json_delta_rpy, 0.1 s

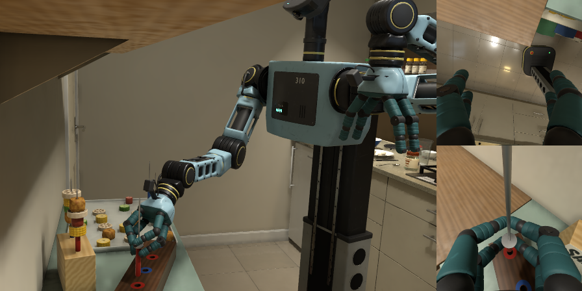R 624 107 147, 67 47 -58, 57 -82 1, 0, tips 19 -7 128, 19 3 127, -19 11 130, -19 -11 130. L 272 435 427, 0 0 -100, 0 -100 0, 112, tips 19 66 131, 19 -66 131, -19 -66 131, -19 66 131. Base. Camera 937 972 548, -50 -85 -18, -86 50 4

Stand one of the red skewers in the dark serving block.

{"right": {"position": {"x": -0.7, "y": -0.7, "z": -6.0}}}
